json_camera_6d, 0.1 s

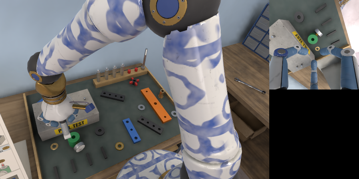R -227 121 603, -10 68 72, -54 57 -62, 36, tips 0 -26 132, 22 13 132, -22 13 133. Base. Camera 1453, 11 -68 -73
{"arm": {"position": [-0.227, 0.121, 0.603], "rotation": [0.836, 0.454, -0.307, -0.538, 0.573, -0.618], "gripper": 0.036, "thumb": [0.000, -0.026, 0.132], "index": [0.022, 0.013, 0.132], "middle": [-0.022, 0.013, 0.133]}, "base": [0.000, 0.000, 0.000]}

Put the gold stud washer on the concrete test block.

{"arm": {"position": [-0.251, 0.151, 0.615], "rotation": [0.845, 0.446, -0.294, -0.523, 0.580, -0.625], "gripper": 0.036, "thumb": [0.000, -0.027, 0.132], "index": [0.023, 0.013, 0.133], "middle": [-0.022, 0.013, 0.133]}, "base": [0.000, 0.000, 0.000]}
